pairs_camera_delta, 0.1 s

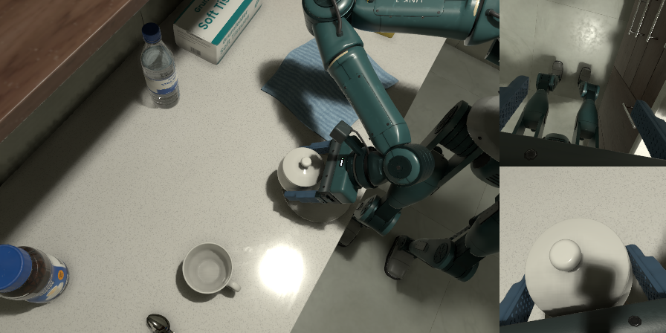R 94 12 724, -71 7 70, 31 -86 40, 88. L 411 199 478, -8 39 92, -84 -52 15, 110. Camera 737, 8 -39 -92

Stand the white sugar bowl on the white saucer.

R: position x=+19 y=+3 z=+2 rotation rx=-0.1 ry=+0.5 rz=+1.1 grip=-10 | L: position x=+0 y=+0 z=+0 rotation rx=+0.0 ry=+0.0 rz=+0.0
